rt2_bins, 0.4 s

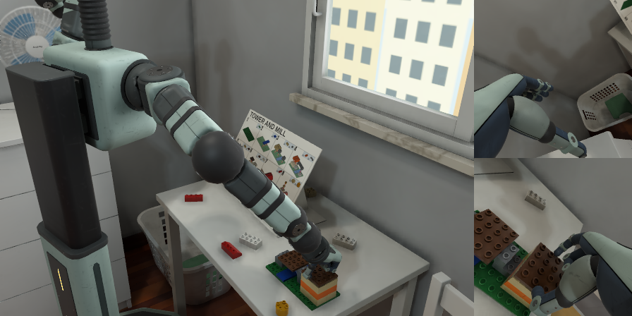R 240 -551 75, 5 16 -99, 96 -27 0, 36, tips 13 6 95, 14 72 96, 5 38 53, -8 36 47. L 276 387 467, 0 0 -100, -100 0 0, 81, tips 13 10 103, 18 -89 104, 3 -90 105, -11 -90 102. Base. Camera -512 -960 792, 67 61 -43, 67 -75 -1

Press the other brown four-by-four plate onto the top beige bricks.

0 128 128 123 128 128 128 186 128 128 128 128 128 128 128 128 128 128 128 128 127 128 128 128 128 128 0 128 128 128 128 128 128 128 128 128 128 128 128 128 128 128
